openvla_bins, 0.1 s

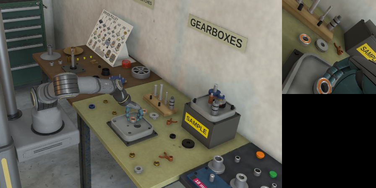R -38 122 1565, -9 87 49, 97 -3 23, 29, tips 13 17 105, 20 59 105, 5 59 105. Base. Camera 947, 6 -86 -51

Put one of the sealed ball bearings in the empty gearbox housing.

127 129 128 128 128 128 47 128 128 128 128 128 128 128 128 128 128 128 128
